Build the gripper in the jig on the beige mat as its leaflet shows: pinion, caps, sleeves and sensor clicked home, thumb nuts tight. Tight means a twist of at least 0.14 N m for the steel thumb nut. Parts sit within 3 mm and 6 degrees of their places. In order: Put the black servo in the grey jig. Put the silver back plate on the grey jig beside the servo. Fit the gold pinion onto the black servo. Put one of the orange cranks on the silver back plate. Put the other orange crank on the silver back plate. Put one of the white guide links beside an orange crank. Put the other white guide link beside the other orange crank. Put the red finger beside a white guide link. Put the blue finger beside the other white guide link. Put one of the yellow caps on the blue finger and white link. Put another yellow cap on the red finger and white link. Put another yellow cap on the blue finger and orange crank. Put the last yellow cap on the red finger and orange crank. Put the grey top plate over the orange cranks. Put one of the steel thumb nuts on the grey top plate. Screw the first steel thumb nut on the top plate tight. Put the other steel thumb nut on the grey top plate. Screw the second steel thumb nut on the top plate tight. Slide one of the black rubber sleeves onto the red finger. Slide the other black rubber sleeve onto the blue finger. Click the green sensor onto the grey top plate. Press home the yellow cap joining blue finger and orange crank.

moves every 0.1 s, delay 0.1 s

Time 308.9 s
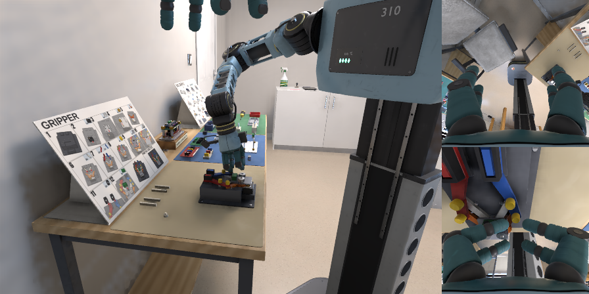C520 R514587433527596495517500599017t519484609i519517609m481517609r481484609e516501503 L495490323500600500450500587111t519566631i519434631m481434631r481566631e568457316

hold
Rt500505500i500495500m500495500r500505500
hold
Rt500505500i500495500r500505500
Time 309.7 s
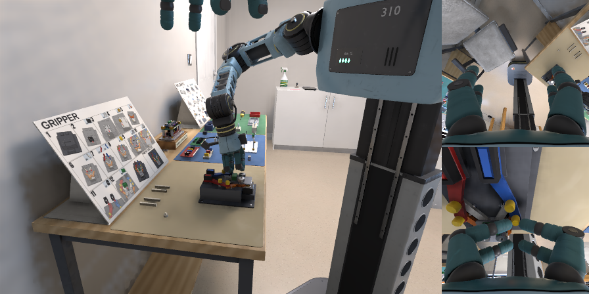C520 R514588433527596495517500599008t519488609i519512609m481511608r481489608e516502503 L495490323500600500450500587111t519566631i519434631m481434631r481566631e568457316

hold
R502499500
R502500501i500497498m500499499r500501499
Ri500496498r500501499
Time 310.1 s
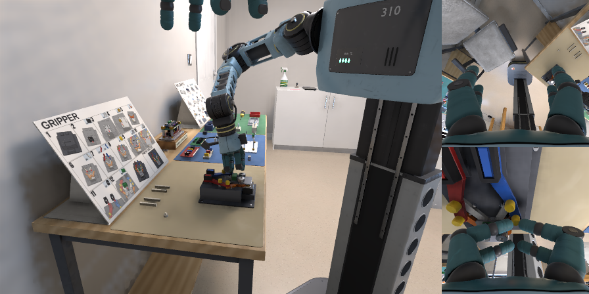C520 R514588433527596495517500599006t519490609i519512609m481510608r481491608e516502503 L495490323500600500450500587111t519566631i519434631m481434631r481566631e568457316

R502500501t500502499
Rm500499500
hold
hold
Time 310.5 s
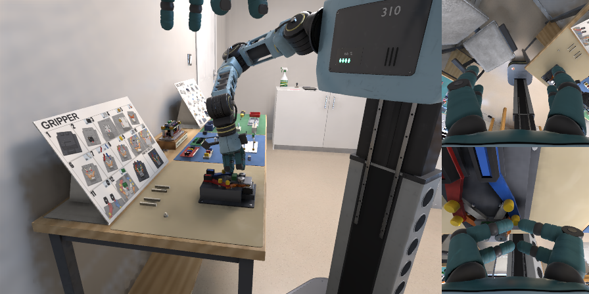C520 R514588433527596495517500599006t519490609i519511609m481509607r481491607e516501503 L495490323500600500450500587111t519566631i519434631m481434631r481566631e568457316

hold
Ri500498499
Rt500501500i500499500
Rt500499500i500501500m500501500r500499500
Rt500496500i500503500m500504500r500496500
Rt500495499i500505499m500505500r500495500
Rt500496500
Ri500502500m500503500r500496500
